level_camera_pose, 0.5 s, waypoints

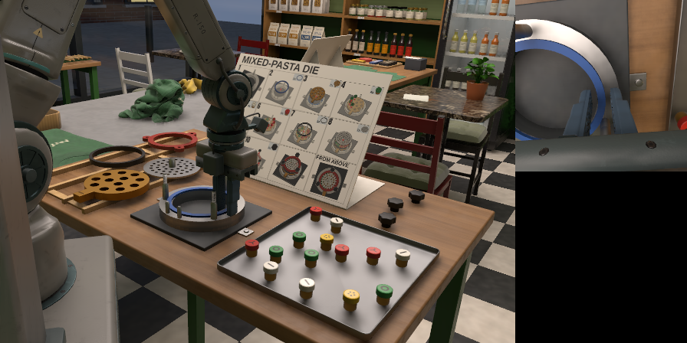R -46 395 831, 0 100 1, 78 0 -62, 20. Base. Camera 437, 1 36 93, 100 -3 0
R488599458500600501578500438020 B500500500

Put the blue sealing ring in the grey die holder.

R488590458500600501579500438020
